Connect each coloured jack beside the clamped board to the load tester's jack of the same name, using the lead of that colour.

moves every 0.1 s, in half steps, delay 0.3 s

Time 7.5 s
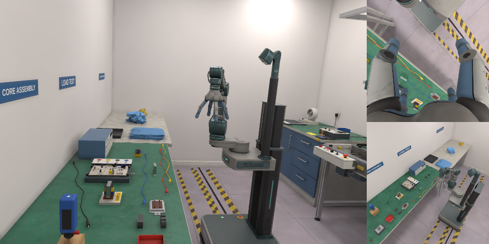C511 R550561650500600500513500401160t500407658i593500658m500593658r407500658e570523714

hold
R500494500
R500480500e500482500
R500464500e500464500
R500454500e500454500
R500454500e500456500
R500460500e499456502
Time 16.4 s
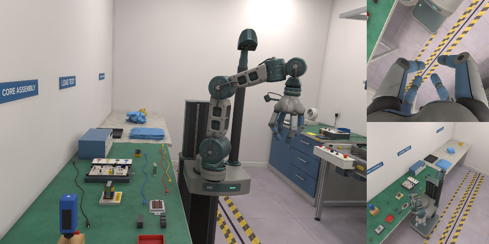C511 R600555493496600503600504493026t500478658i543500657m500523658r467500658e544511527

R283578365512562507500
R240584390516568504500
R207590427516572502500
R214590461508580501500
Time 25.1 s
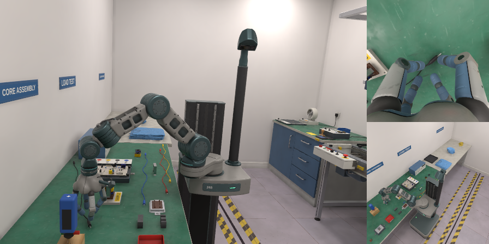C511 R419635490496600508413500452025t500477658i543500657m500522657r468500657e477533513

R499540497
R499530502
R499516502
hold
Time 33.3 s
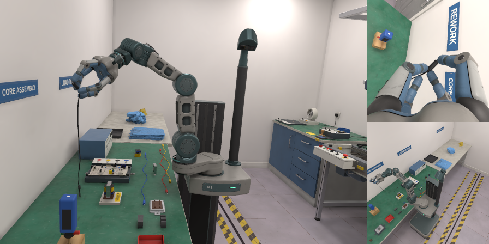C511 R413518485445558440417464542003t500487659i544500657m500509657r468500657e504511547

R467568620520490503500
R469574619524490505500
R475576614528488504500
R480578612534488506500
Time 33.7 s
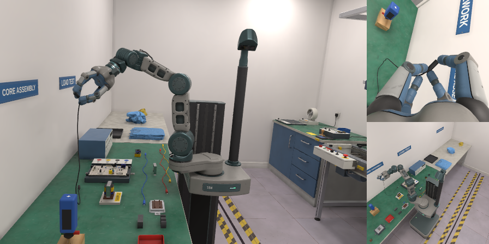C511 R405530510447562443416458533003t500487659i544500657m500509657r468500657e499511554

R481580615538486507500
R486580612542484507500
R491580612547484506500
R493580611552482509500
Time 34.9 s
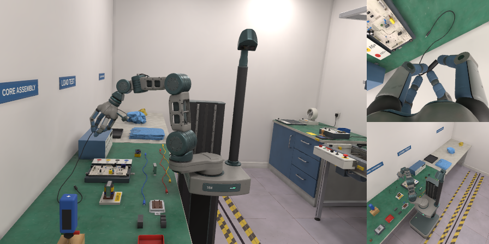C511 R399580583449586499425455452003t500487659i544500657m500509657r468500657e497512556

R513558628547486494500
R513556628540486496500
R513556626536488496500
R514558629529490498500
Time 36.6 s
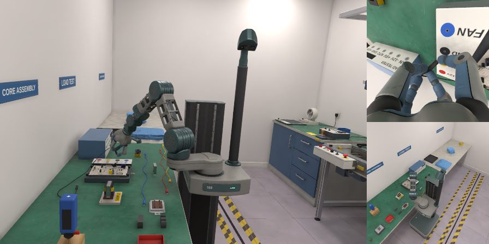C511 R406621649450578539438500421003t500487659i544500657m500509657r468500657e477523586

R495530496506498507500
R499520497503500503500
R503510499
hold
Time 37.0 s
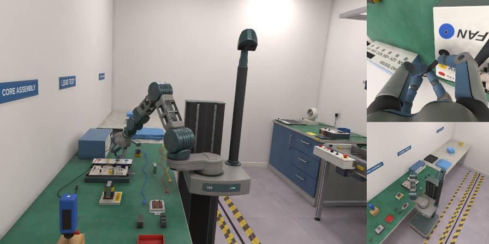C511 R405625649447574541439500421003t500487659i544500657m500509657r468500657e475525587

Rt500500499m500496498
Rt500497499
Rt500496500
R501500498t500500498
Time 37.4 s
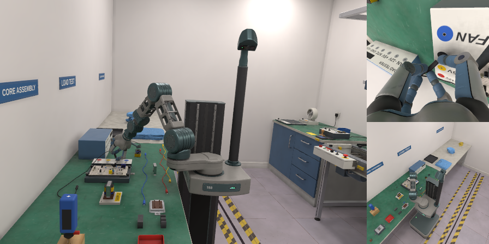C511 R405626649446573542439500421003t500487659i544500657m500509657r468500657e475525588

R503496499t500504498m500497498
Rt500508497
R502498501
R503502499t500503500
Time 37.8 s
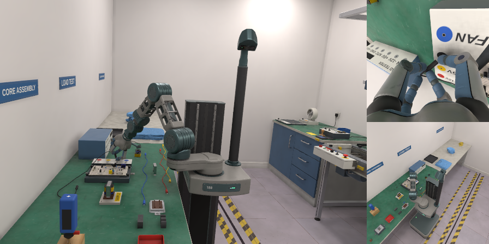C511 R405626649447574541439500421004t500484658i544500657m500507656r468500657e475525587

R505506498t500503500
R509504493t500504500
R513498488499500497500t500505499
R514494484497500497500t500506498
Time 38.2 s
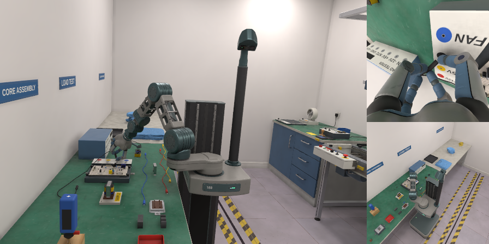C511 R406626648446574542439500421004t500486658i544500657m500509656r467500658e475525587

R516494485494500493500t500506497
R514496486491500490500
R510500489490500486500
R505500493488500485500
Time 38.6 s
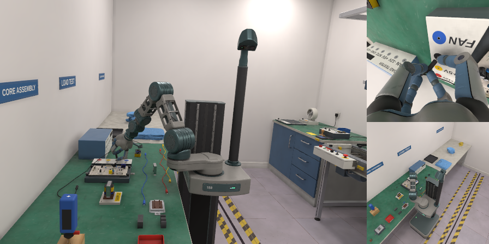C511 R409625646448575540439500421003t500487659i543500657m500509657r468500657e477523585

R501498498487500484500
R499500502487500484500
R497500501488500485500
R500500500491500488500
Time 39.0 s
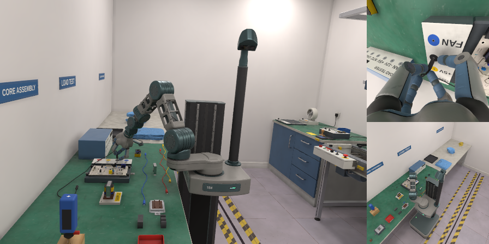C511 R411625644456583534439500421003t500488658i543500657m500510657r468500657e477522585

hold
hold
hold
Rt500502499i495500500m500501500r505500500
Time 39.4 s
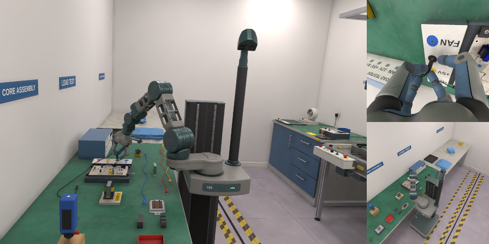C511 R411625644463588529439500421003t500488658i543500657m500510657r468500657e476523586

R499502502
R500502504r505500500
Ri496500500r505500500
Ri496500500r506500500
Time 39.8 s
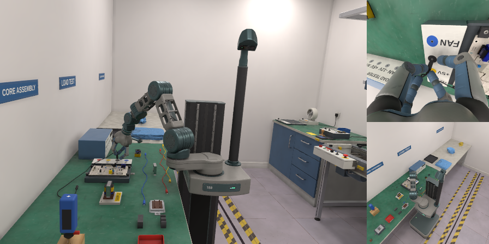C511 R411625644463588529439500421005t500488658i540500657m500512657r470500658e476523586

Ri496500501m500499500r506500500
Ri496500500r507500499
Ri495500500r507500499
Ri495500500r507500499
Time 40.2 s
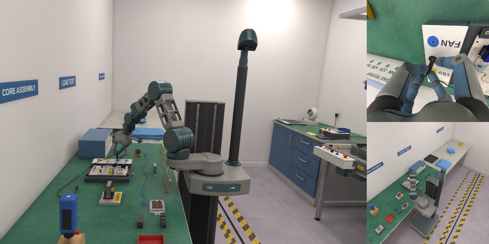C511 R411625645463588529439500421005t500489658i536500657m500513658r474500658e476523587

Ri495500500r506500499
R500502500i495500500r506500500
Ri495500500r506500500
Ri495500500r506500500
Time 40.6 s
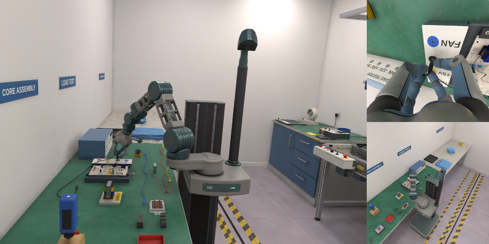C511 R411625645463588529439500421004t500489658i530500658m500513658r481500658e476523587

Ri495500500r507500499
Ri495500500r508500499
Ri495500500r503500499
Ri498500500
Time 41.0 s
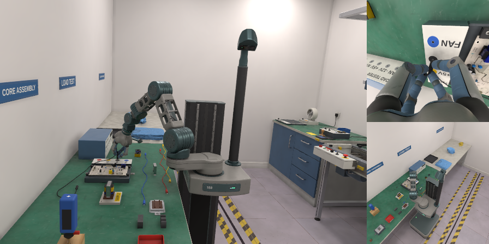C511 R411625645463588529439500421004t500489657i524500658m500512658r485500659e476523587

Rt500504498i494500497m500493497r510500495
Rt500508496i489500494m500487493r516500492
Rt500511494i484500492m500484491r520500489
Rt500507496i490500495m500489494r514500492
Rr514500493
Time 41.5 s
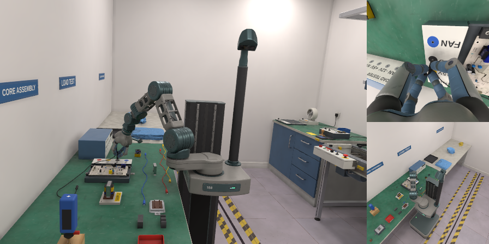C511 R411626645463588529439500421002t500490657i521500657m500511657r486500659e476523587

hold
hold
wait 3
R494500504493500491500t500509496i487500494m500486493r517500491
R491500507485500482500t500516491i477500487m500476485r527500483
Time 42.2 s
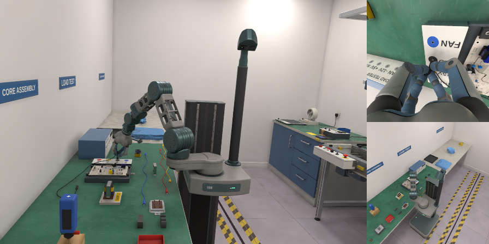C511 R411626645463588529439500421001t500490657i521500657m500510657r487500658e475523587

R492502505488500485500t500522486i468500480m500468476r536500474
Rt500523484i466500477m500466473r538500471
R501506498
R500510500t500522485i468500479m500468475r536500473
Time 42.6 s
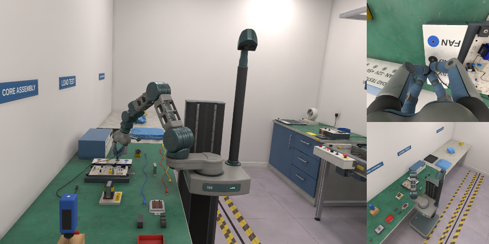C511 R410626646471593523439500421000t500491657i519500656m500509657r488500658e473525590

R500514500t500523485i467500478m500467474r537500472
R501516498t500525482i463500474m500463469r540500467
R501520498t500528479i460500469m500460464r544500462
R501526498t500529477i459500467m500459462r545500459
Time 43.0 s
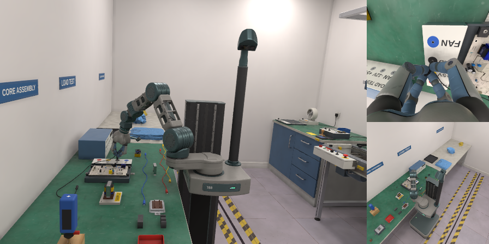C511 R410627646471593523439500421000t500491656i519500656m500509657r488500658e472525590

R500528496
R500530496t500529478
R500534496
R500536496
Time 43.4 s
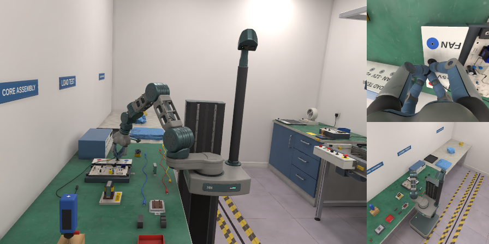C511 R410628646470593523439500421000t500491656i518500656m500508656r489500658e472526591

hold
R500538496
hold
hold
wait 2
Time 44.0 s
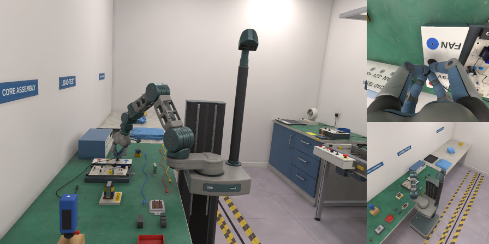C511 R410629646470592524439500421000t500491656i518500655m500508656r490500657e472526591

R500524496
R501512498
R500506500
R500500500
R498498499
R498496499
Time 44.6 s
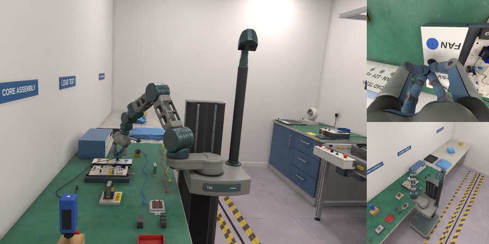C511 R410628646471593523439500421000t500491656i518500655m500508656r490500657e472526591

Rt500525483i465500475m500465471r539500468
Rt500524484i466500477m500466473r537500470
Rt500527481i462500472m500463468r541500465
Rt500530478i459500467m500459463r544500460
hold
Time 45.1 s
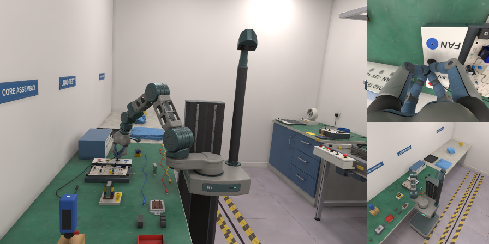C511 R410628646471593522439500421000t500491656i518500656m500508656r490500657e472526591

hold
R500498500t500525482i463500473m500464469r539500467
Rt500510492i478500488m500483487r520500485
Rt500493500i496500499m500505499r497500498
Rt500488501i502500501m500513501r489500500
Rt500487502i502500501m500514502r489500501
Rt500492502i502500501r490500501
Rt500498501m500503501r497500501
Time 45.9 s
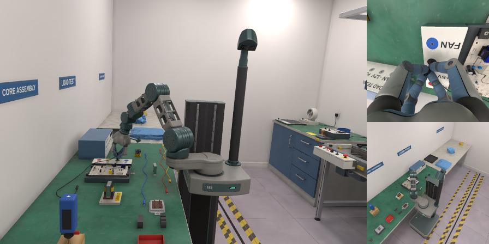C511 R410628645471593522439500421009t500485656i520500657m500513655r485500657e472525591

Rt500501500
Rr502500500
hold
R503494499
R503486499i499500500
R506474496
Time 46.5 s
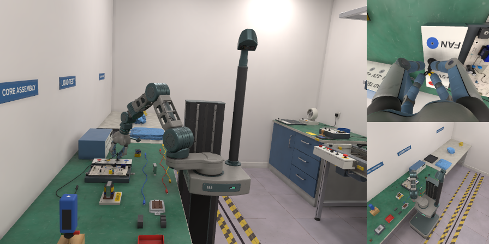C511 R410628645471593522439500421024t500478658i522500658m500522657r478500658e472525591

R507460494
R507454494
R507454494
R505468498
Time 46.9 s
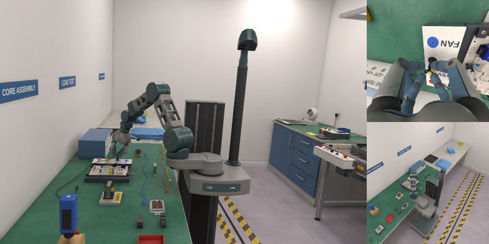C511 R411624645471593523439500421024t500478657i521500658m500522657r479500658e474523588

R503484499
hold
hold
R495486479492516504500
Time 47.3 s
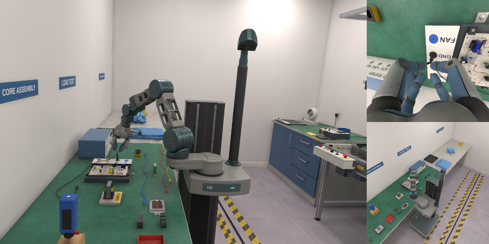C511 R412616644471593523439500421024t500478657i521500658m500522657r479500658e477521586

R488474457485534507500
R478470432474558512500
R472478419465576513500
R469486416461586513500
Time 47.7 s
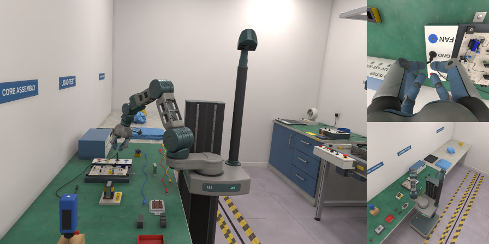C511 R411614642471593521433496426024t500478657i521500658m500522657r479500658e478520583

R472492419460592511500
R474496425460594509500
R475502429461596507500
R474504433463596503500
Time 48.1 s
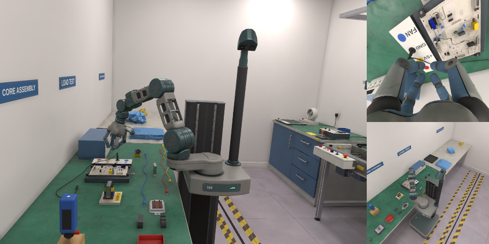C511 R406610625472595514406476475024t500478657i521500658m500522657r479500658e477519576

R475508435463596501500
R475510435466596500500
R477510436467598498500
R477512436468598495500
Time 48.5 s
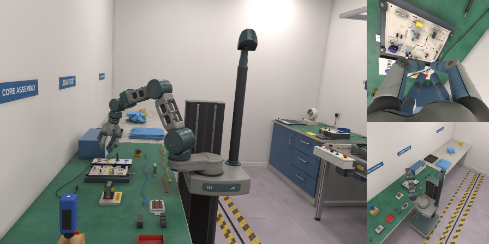C511 R400610610476597506415475546024t500478657i521500658m500522657r479500658e474521573

R476516438471600492500
R475518435474600490500
R475520433476600489500
R475524433476600489500
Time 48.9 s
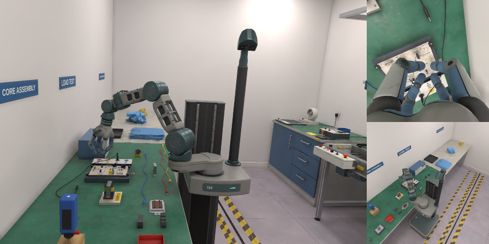C511 R395613597480598499466494594024t500478657i521500658m500522657r479500658e469524570

R473530428479598488500
R471536423482598485500
R470540419485598484500
R468548418488592485500
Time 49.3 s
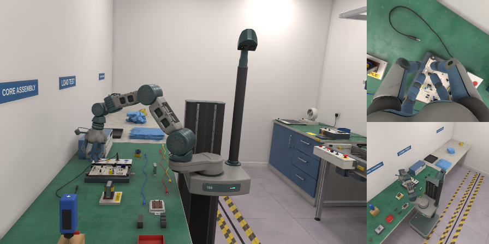C511 R390617583486599494536510593024t500478657i521500658m500522657r479500658e463529566

R470554421490580486500
R478552439493560489500
R487542461498538495500
R494522481498518499500
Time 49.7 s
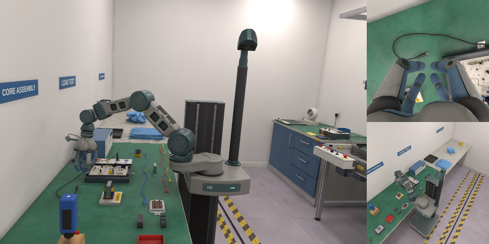C511 R384627566493599492587510549024t500478657i521500658m500522657r479500658e454538560

hold
R499500504500502500500
hold
hold
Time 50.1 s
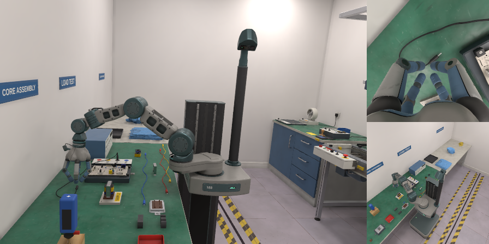C511 R382634558495599491596507527024t500478657i521500658m500522657r479500658e451542558

Ri508500499m500501500r491500499
hold
Ri508500499r490500500
Ri511500500
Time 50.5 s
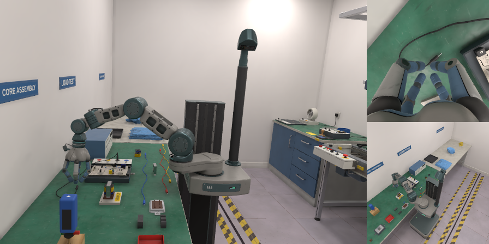C511 R382634558496599491596507526024t500478657i523500658m500522657r477500658e451542558

Ri512500500
Ri512500501
hold
hold
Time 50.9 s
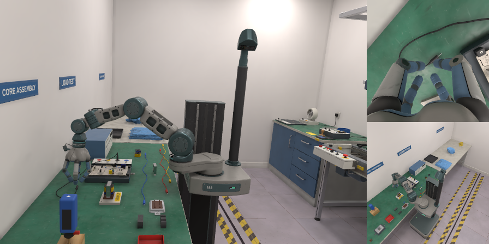C511 R382634558496599491596507526025t500478657i535500657m500522658r468500657e451542558

Ri502500500
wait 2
R502516501
R504534501500498500500
R504542501
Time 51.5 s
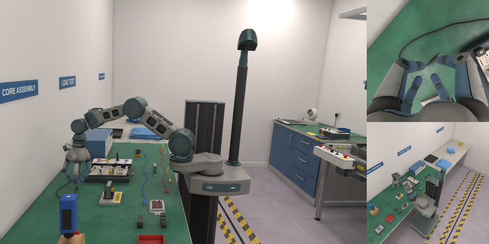C511 R382634558496599491596507526025t500478657i543500658m500522658r468500657e451542558

R502538501
R502528501
R502518501
R501510498
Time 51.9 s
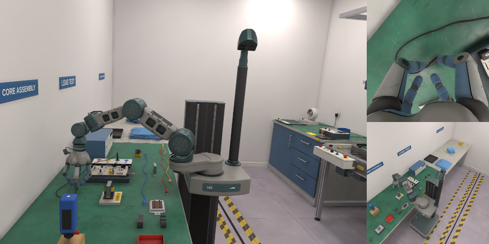C511 R382640559496599491596507527025t500478657i543500658m500522658r468500657e449545559

R501508498
hold
hold
hold
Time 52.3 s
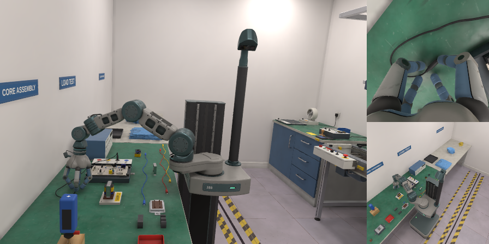C511 R382643559495600491596507527025t500478657i545500658m500522658r467500657e449546559

hold
Rt500504501m500497500
hold
Rt500504501
Rt500504500i499500500m500497500
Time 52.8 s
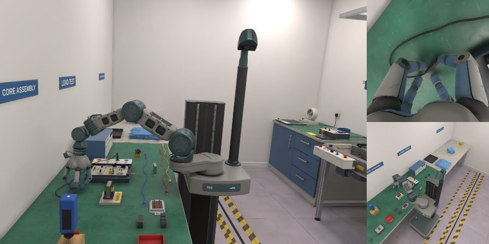C511 R382643559495600491596507527025t500479658i545500657m500522658r468500657e449546559

Rt500505499
Rt500505499m500497500
Rm500497500
Rt500504499
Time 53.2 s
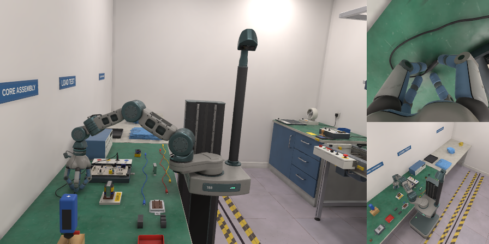C511 R382643559495600491596507527016t500484659i545500657m500519658r468500657e449546559

Rt500505498m500497500
Rt500505498m500497500
Rm500497499
Rt500501499m500496499
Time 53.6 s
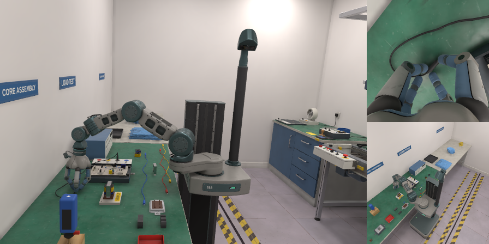C511 R382643559495600491596507527008t500488658i545500657m500516658r468500657e449546559

Rt500499500
Rt500497500
Rt500497501m500496499
Rm500496498
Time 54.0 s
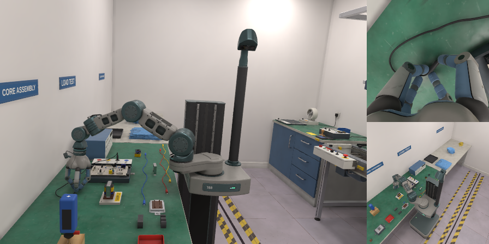C511 R382643559495600491596507527005t500490657i545500657m500514658r468500657e449546559

Rm500495498
Rt500502500m500495498
Rt500504499m500495498
hold
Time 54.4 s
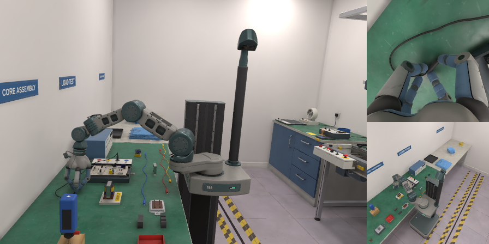C511 R382643559495600491596507527005t500486658i545500657m500511657r467500657e449546559

hold
Rt500502498m500494497
Rt500503498
Rt500505497
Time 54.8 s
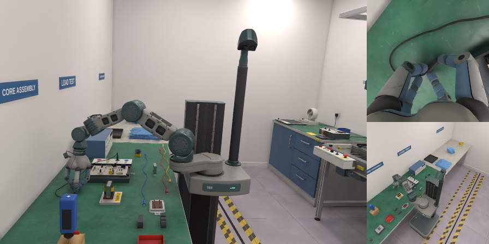C511 R382644559495599491596507527003t500487658i545500657m500510657r467500657e449546559

Rt500506497m500494497
Rt500507497
R501500498t500508497
R501490498
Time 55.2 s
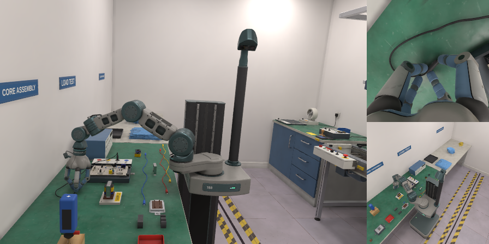C511 R382644559495600491596507527003t500487658i545500657m500509656r467500657e449546559

R500476500
R499464502t500499500m500494497
R499460502
R500472500
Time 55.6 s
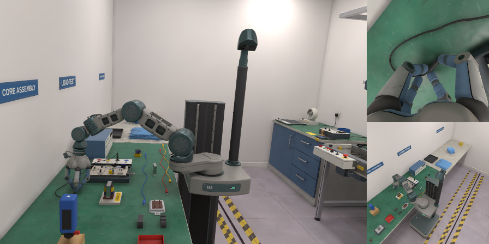C511 R382642559496599491596507527002t500489658i545500658m500510657r468500657e449545559

Rt500502499m500494497
Rt500505498m500494497
Rt500507497
hold
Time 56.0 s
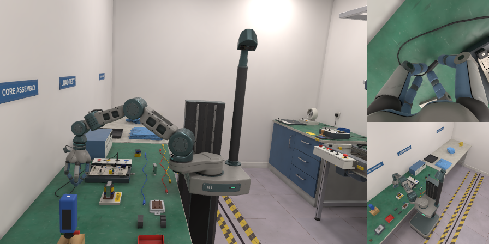C511 R382636559495599491596507527004t500486659i544500658m500509656r467500657e451542559

R501484503
R501458503501498503500t500502499m500495497
R504426508505492504500t500503498m500494496
R507402509509484505500t500504498m500494497
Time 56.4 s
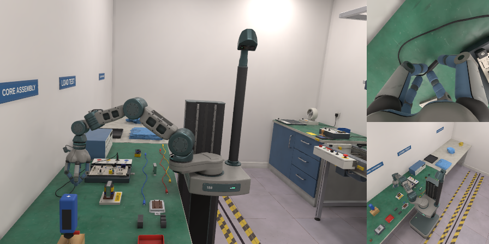C511 R382636559496599491596507527003t500487658i544500658m500509657r467500657e451542559

R510386514514474509500t500507497m500494497
R515382518519464513500t500508497
R520382522525452520500t500509496i499500500
R526386527532440524500
